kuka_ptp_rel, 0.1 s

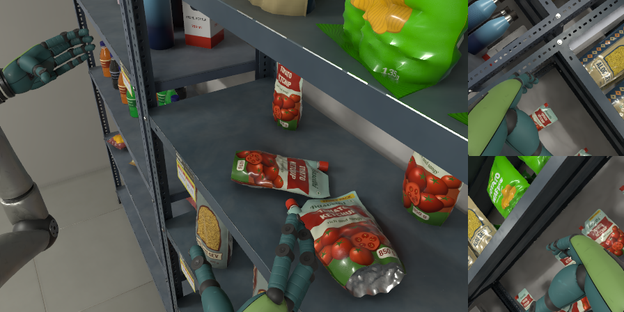R joints 56 19 -23 139 17 -66 111, 450 -31 1438, 36 92 16, 84 -40 37, 96, tips 15 -12 123, 21 106 124, 4 106 125, -13 107 122, -28 104 102. L joints 36 51 57 119 71 -85 84, 354 521 1465, 77 -61 17, -59 -79 -14, 96, tips 16 36 107, 21 -128 109, 4 -129 110, -13 -126 109, -30 -121 89. Camera 301 -336 1800, 33 74 -59, 91 -42 -2

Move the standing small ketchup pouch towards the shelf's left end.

L: SET_ring({ring_x 0.0, ring_y -1.0, ring_z -1.0})
L: SET_little({little_x -0.5, little_y -1.2, little_z -1.5})
